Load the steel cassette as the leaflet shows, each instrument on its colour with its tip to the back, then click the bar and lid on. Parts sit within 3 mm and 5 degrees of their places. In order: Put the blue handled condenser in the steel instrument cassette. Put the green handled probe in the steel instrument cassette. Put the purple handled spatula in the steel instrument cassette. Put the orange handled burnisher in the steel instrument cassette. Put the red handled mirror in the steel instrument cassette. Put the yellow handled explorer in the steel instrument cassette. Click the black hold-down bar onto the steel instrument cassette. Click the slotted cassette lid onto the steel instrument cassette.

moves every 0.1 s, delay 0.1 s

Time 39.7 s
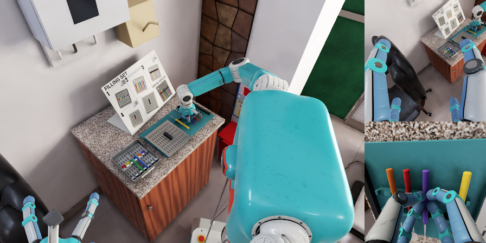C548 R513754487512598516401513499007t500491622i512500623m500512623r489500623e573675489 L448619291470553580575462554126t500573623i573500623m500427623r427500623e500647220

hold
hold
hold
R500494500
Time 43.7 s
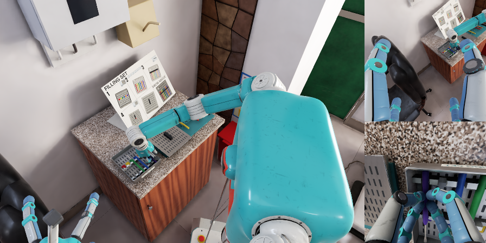C548 R463755422517597518402517501007t500491622i511500623m500511623r489500622e519689441 L448619291470553580575462554126t500573623i573500623m500427623r427500623e500647220

Rt500499500i501500500m500501500r499500500
Rt500498500i502500500m500502500r498500500
Rt500497500i503500500m500503500r497500500
Rt500497500i503500500m500503500r496500500
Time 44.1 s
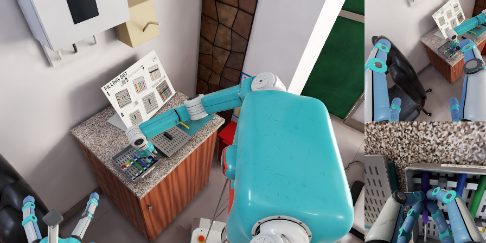C548 R463755422517597518401517501010t500490622i513500623m500513623r488500622e520689441 L448619291470553580575462554126t500573623i573500623m500427623r427500623e500647220

Rr497500500
Rt500498500
Rt500498500i501500500
hold
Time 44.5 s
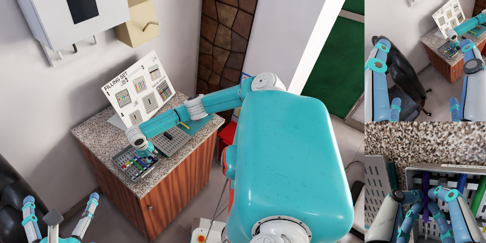C548 R463755422517597518402517501016t500487622i515500623m500515623r485500622e520689441 L448619291470553580575462554126t500573623i573500623m500427623r427500623e500647220

hold
R500496500r499500501
R499493499
R499491499t500499501
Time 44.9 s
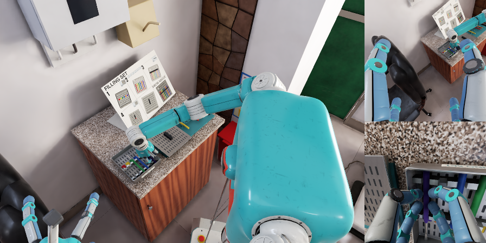C548 R463754422517597518402517501017t500485622i516500623m500516623r485500623e519689442 L448619291470553580575462554126t500573623i573500623m500427623r427500623e500647220

R499492499
R500495499t500499501
Rt500499500m500501500r499500500
hold
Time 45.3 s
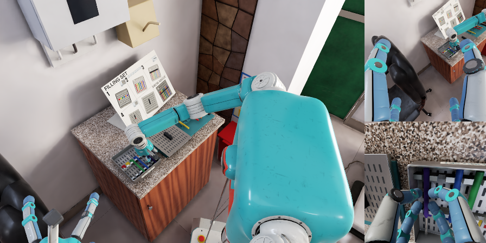C548 R463752422517597518402517501018t500484623i516500623m500516623r484500623e519688442 L448619291470553580575462554126t500573623i573500623m500427623r427500623e500647220

hold
R499498500500501500500t500503500i497500500m500497500r503500500
R498498501501502501500t500504498i494500497m500494497r506500497
Rt500503500i498500500m500497500r503500500
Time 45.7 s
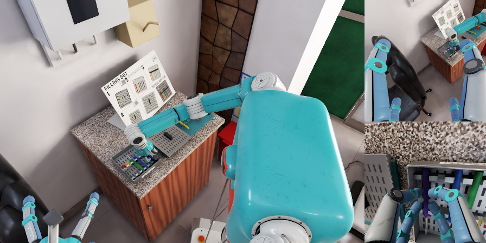C548 R462752422517597518401517502015t500486623i514500623m500514623r486500623e519688441 L448619291470553580575462554126t500573623i573500623m500427623r427500623e500647220

R500499500t500505498i492500497m500492497r508500497
Rt500500501i501500501m500501501r499500501
Rt500504498i493500497m500493497r507500497
R501499500501500499500t500498502i503500502m500503502r497500502
